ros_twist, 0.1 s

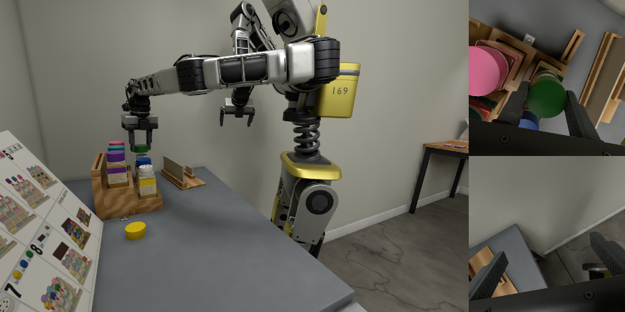R 254 -164 253, 12 -64 -76, -98 -19 0, 110. L 593 18 166, 9 -10 -99, -71 -70 0, 46. Base. Camera 219 773 344, 3 -97 -25, -100 -5 4

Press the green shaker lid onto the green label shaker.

right_twist: {linear: {x: 0.000, y: 0.000, z: 0.000}, angular: {x: 0.00, y: 0.00, z: 0.00}}
right_gripper: {position: 0.110}
left_twist: {linear: {x: 0.001, y: -0.005, z: -0.004}, angular: {x: 0.00, y: 0.00, z: 0.00}}
left_gripper: {position: 0.036}
cmd_vel: {linear: {x: 0.000, y: 0.000}, angular: {z: 0.00}}
